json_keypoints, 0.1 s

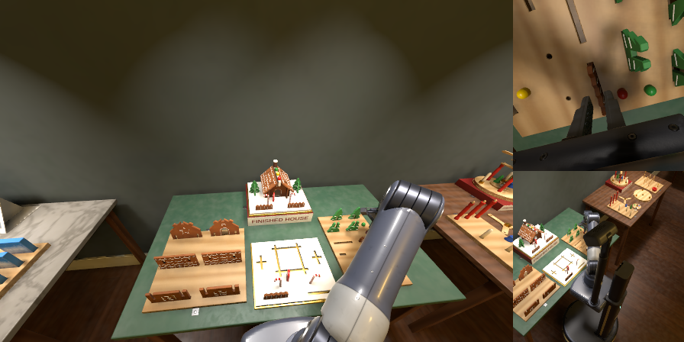R 445 -449 72, 0 0 -100, 100 -2 0, 20. Base. Camera 28 142 782, 81 -9 -59, -11 -99 0
{"arm": {"points": [445.3, -449.4, 192.5, 425.6, -448.9, 72.5, 465.1, -449.7, 72.5]}, "base": [0.0, 0.0, 0.000]}

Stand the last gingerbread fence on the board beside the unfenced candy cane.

{"arm": {"points": [445.0, -448.9, 172.2, 425.2, -448.2, 52.2, 464.7, -449.1, 52.2]}}
